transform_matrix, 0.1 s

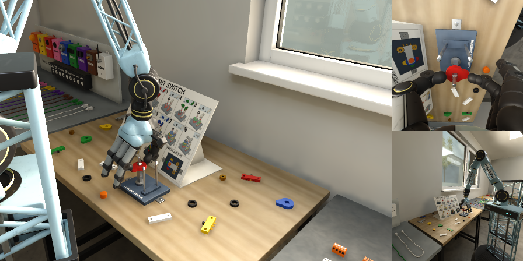R 281 -371 84, 14 7 -99, -38 92 1, 44, tips 0 -36 158, 30 95 176, 0 31 160, -30 95 177. Camera -610 -166 636, 83 -37 -43, -39 -92 3
matrix: -0.914 -0.382 0.138 0.281 -0.376 0.924 0.066 -0.371 -0.153 0.008 -0.988 0.084; gripper: 0.044; thumb: 0.000 -0.036 0.158; index: 0.030 0.095 0.176; middle: 0.000 0.031 0.160; ring: -0.030 0.095 0.177

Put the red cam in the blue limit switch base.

matrix: -0.913 -0.383 0.139 0.281 -0.377 0.924 0.065 -0.371 -0.153 0.007 -0.988 0.056; gripper: 0.029; thumb: 0.000 -0.030 0.156; index: 0.030 0.094 0.176; middle: 0.000 0.022 0.157
